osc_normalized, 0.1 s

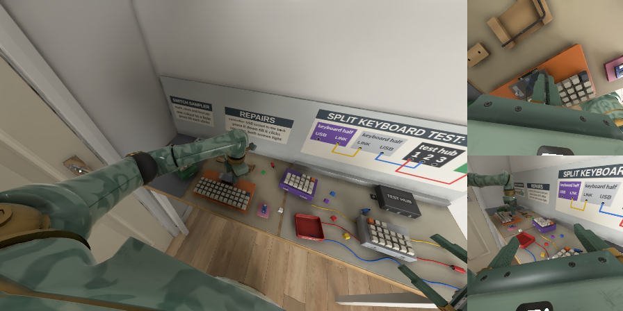R 350 -366 165, 65 76 -9, 75 -61 24, 110. L 475 156 50, 0 0 -100, -68 -73 0, 5. Base. Head 21 47. Camera 116 28 599, 64 24 -73, 36 -93 0

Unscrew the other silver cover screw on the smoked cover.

[0.000, 0.000, 0.000, 0.000, 0.000, 0.000, -1.00, 0.000, 0.000, 0.000, 0.001, 0.001, 0.341, 1.00, 0.000, 0.000, 0.000, 0.000, 0.000]
